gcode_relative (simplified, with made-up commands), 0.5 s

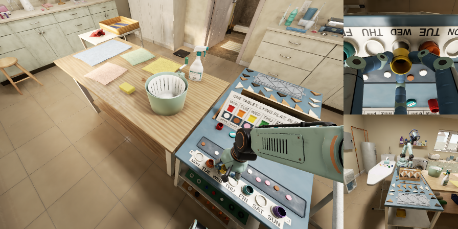R 326 178 68, -1 0 -100, 54 84 0, 28, tips 0 -22 145, 19 11 146, -20 11 145. Base. Camera 38 256 665, 51 38 -77, 60 -80 0

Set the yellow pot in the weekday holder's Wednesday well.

G91 G1 X-0.6 Y0.3 Z-27.6 A0.0 B0.0 C0.0 S13.6
